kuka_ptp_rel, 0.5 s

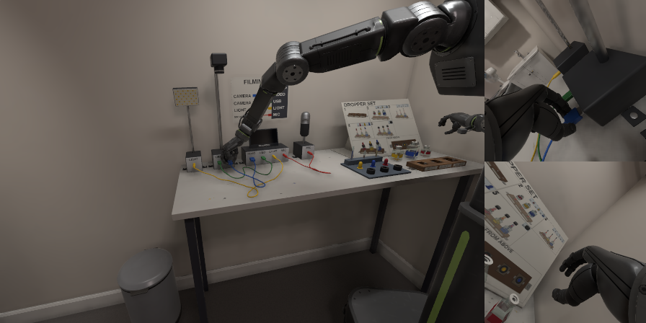R joints -23 7 0 123 0 -17 0, 462 -213 966, 72 -5 -69, 69 11 71, 30, tips 12 18 104, 20 61 105, 5 61 105, -8 33 56, -18 33 50. L joints 36 82 -84 59 60 -49 116, 266 751 864, 2 3 -100, 35 -94 -2, 15, tips 12 -25 104, 19 -53 105, 6 -53 105, -9 -36 47, -19 -35 43. Torso joints 830. Base. Camera -568 573 1164, 93 14 -33, 13 -99 -4

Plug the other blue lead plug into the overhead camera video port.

L: PTP_REL {A1 0.36, A2 -1.06, A3 0.40, A4 -1.33, A5 -0.57, A6 -0.46, A7 1.33}
L: GRIP(0.8)
